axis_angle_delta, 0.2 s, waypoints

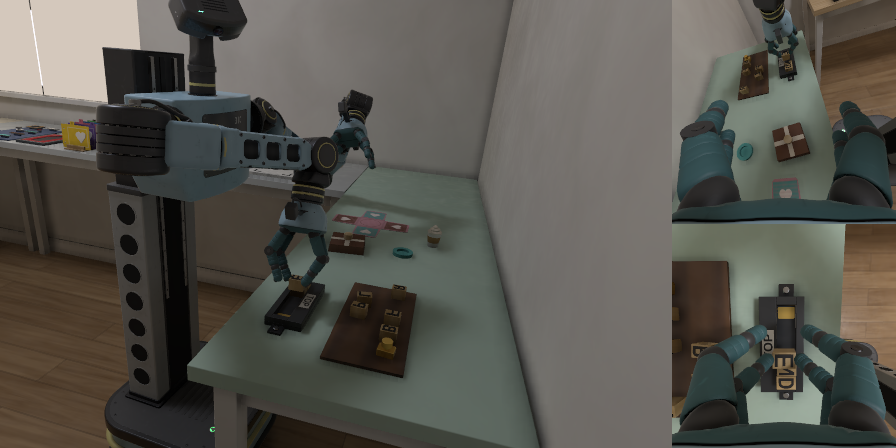R 422 -275 68, 3 -37 -93, -100 -7 -1, 34, tips 19 -25 131, 19 25 131, -19 19 132, -19 -20 132. L 395 81 208, 12 -82 -56, -97 3 -26, 112, tips 19 66 131, 19 -66 131, -19 -66 131, -19 66 131. Camera 680 -917 428, -27 90 -35, 95 31 8

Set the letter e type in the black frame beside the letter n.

right position: -0.2 -0.3 -1.1; rotation: -0.87 0.19 -0.45 0.9; gripper: 3.4; thumb: 0.0 0.1 0.0; index: 0.0 0.0 0.0; middle: 0.0 -1.6 -0.6; ring: 0.0 1.5 -0.5
left position: 0.1 0.1 0.0
